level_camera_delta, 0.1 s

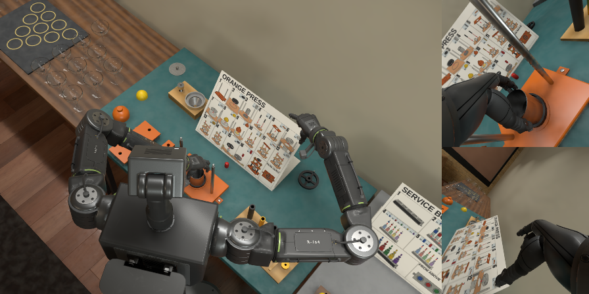R 308 1246 839, -16 91 39, -35 -42 84, 60, tips 13 -11 103, 13 88 104, 6 37 63, -9 33 55, -18 32 50. L -19 1548 820, -3 100 5, -84 0 -54, 67, tips 13 1 104, 20 -79 105, 6 -79 105, -9 -34 55, -18 -33 50. Base. Camera 1622, 4 85 52, 100 -5 0

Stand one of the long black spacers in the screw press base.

R493514490494495505483t500514501i500491501m500500500r500500500l500501499 L499481499500500500501t500501500i500500500m500500500r500500500l500500500 B500500500
